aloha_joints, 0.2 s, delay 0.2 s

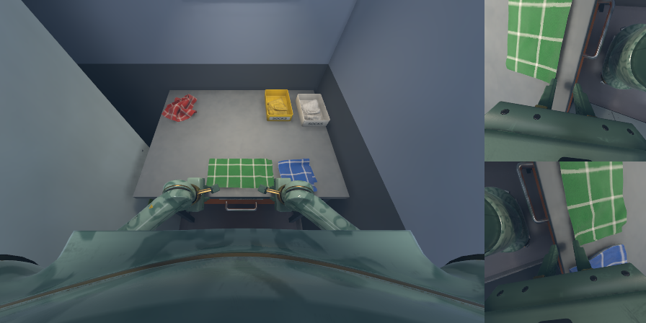R joints -2 27 -42 115 32 -86 -19, 315 -125 835, 36 16 -92, 93 0 36, 30. L joints -3 29 -39 116 34 -84 -22, 316 145 836, 35 -17 -92, -93 0 -36, 33. Torso joints 445. Base. Head 0 60. Camera 101 0 1466, 50 0 -87, 0 -100 0
[-0.054, 0.510, -0.677, 2.030, 0.601, -1.458, -0.376, 0.30, -0.027, 0.465, -0.729, 2.011, 0.559, -1.494, -0.329, 0.27, 0.445, 0.000, 0.000, 0.000, -0.001, 1.049]

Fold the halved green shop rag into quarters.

[-0.016, 0.505, -0.638, 2.123, 0.735, -1.641, -0.320, 0.30, 0.005, 0.451, -0.685, 2.104, 0.689, -1.680, -0.282, 0.32, 0.445, 0.000, 0.000, 0.000, -0.001, 1.049]
